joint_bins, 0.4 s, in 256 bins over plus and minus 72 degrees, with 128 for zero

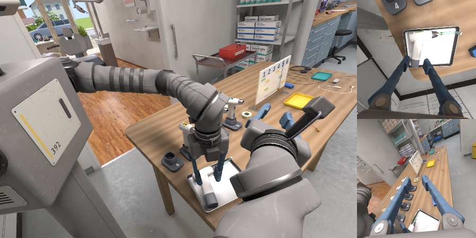R joints 84 53 -88 104 -58 14 -25, 649 -70 1139, 52 83 -18, 78 -55 -31, 32. L joints 76 6 -76 89 122 -128 39, 483 -66 942, -2 1 -100, 100 7 -2, 40. Camera 417 -403 1392, 1 83 -56, 99 -9 -12

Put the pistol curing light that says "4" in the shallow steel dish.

128 128 128 128 128 128 128 65 133 128 128 128 134 126 130 82
